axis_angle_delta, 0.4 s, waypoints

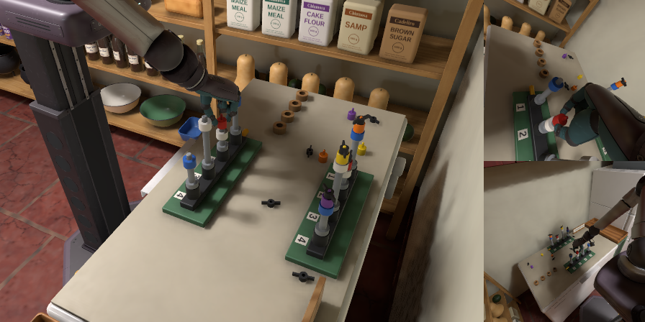R 441 2 165, 2 2 -100, 60 80 3, 9, tips 15 29 124, 16 62 126, 6 45 62, -10 42 56, -22 41 51. Base. Camera 870 -681 739, -36 66 -66, 88 48 0

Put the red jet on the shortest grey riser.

position: -0.1 0.0 -0.8; rotation: 0.15 -0.97 -0.19 0.1; gripper: 1.1; thumb: 0.0 -0.2 0.0; index: 0.0 0.2 0.0; middle: 0.0 0.0 0.1; ring: 0.0 -0.1 0.0; little: 0.0 0.0 0.0
base: 0.0 0.0 0.0
